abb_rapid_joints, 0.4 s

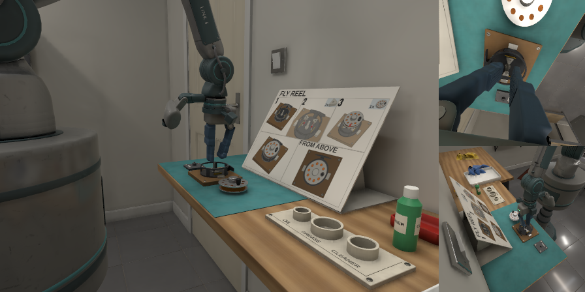R joints 0 40 117 20 22 -88, 519 32 68, 5 13 -99, -94 35 0, 18. Torso joints 253. Base. Camera -20 -566 248, 68 71 -18, 73 -69 0
MoveAbsJ [-0.1,39.7,117.0,20.0,21.5,-87.9], vmax, fine, tool0;
g_MoveTo 18.0;
Set_torso [253.3];
Set_base [0.0,0.0,0.0];

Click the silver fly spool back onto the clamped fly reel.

MoveAbsJ [0.8,39.6,116.8,17.8,23.0,-86.6], vmax, fine, tool0;
g_MoveTo 30.0;
